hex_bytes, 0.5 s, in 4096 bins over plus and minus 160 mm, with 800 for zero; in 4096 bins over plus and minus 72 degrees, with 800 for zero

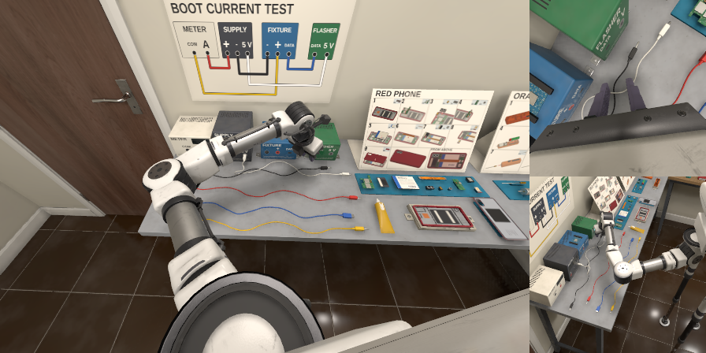R 160 501 538, 30 90 31, 69 1 -73, 30. Camera 595, 0 76 66, 100 0 0

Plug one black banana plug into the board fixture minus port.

A659C3A5076D805931BA9
